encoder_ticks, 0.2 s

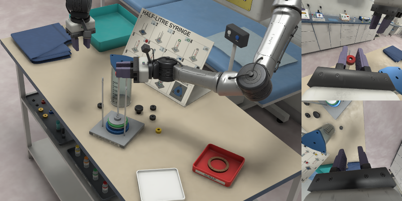R joints 74 36 -77 79 77 -91 -40, 614 -238 323, 0 0 -100, 99 -15 0, 33. L joints 53 22 -90 95 -43 -38 -78, 565 -66 286, 78 -63 -5, -63 -78 0, 24. Torso joints 563. Base. Camera 1433 1037 1191, -55 -59 -59, -76 65 6
2889,2459,1171,2949,2921,1016,1597,33,2656,2296,1029,3127,1554,1620,1161,24,563,0,0,2048

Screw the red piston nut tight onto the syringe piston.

2889,2459,1171,2949,2921,1016,1597,33,2646,2293,1031,3116,1538,1626,1171,13,563,0,0,2048
